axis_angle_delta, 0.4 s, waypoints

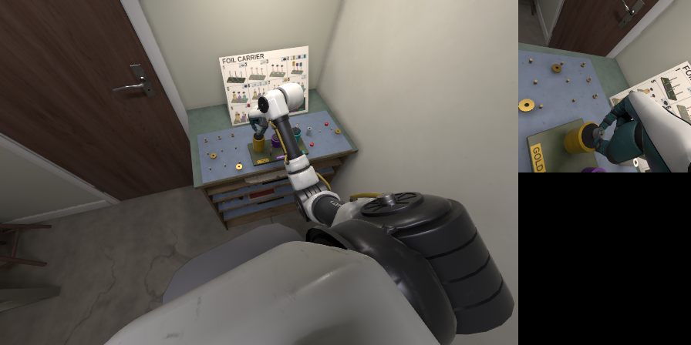R 531 -255 138, 3 -5 -100, 87 50 0, 5, tips 15 33 124, 15 61 126, 7 44 66, -10 42 59, -22 41 54. Base. Camera 58 -33 672, 47 -22 -86, -42 -91 0

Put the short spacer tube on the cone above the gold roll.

position: 0.1 -0.1 -1.2; rotation: 0.87 0.49 0.00 15.9; gripper: 0.0; thumb: 0.1 0.6 -0.1; index: 0.1 -0.7 -0.2; middle: 0.0 0.0 -0.1; ring: 0.0 0.0 0.0; little: 0.0 0.0 0.0
base: 0.0 0.0 0.0
